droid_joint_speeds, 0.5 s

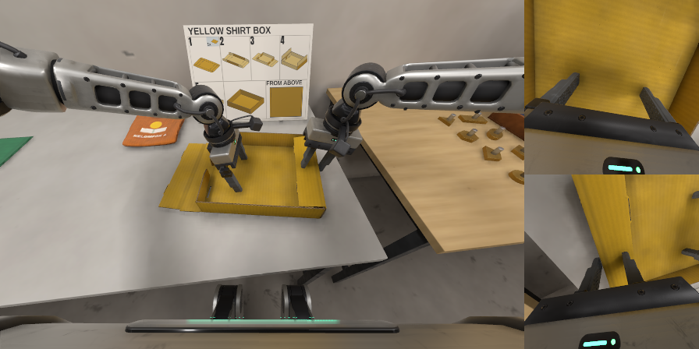R joints 100 44 -108 108 -82 67 -115, 423 -134 58, 1 19 -98, 6 98 19, 37. L joints 99 29 -116 99 -77 56 -30, 435 62 17, -2 -25 -97, -100 6 0, 109. Torso joints 336. Base. Head 0 52. Camera 113 0 403, 62 0 -78, 0 -100 0

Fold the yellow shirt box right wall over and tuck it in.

[0.01, -0.05, -0.02, -0.02, -0.03, 0.05, 0.04, 0.67, 0.00, 0.00, 0.00, 0.00, 0.00, 0.00, 0.00, 0.01, 0.000, 0.000, 0.000, 0.000, 0.00, 0.00]
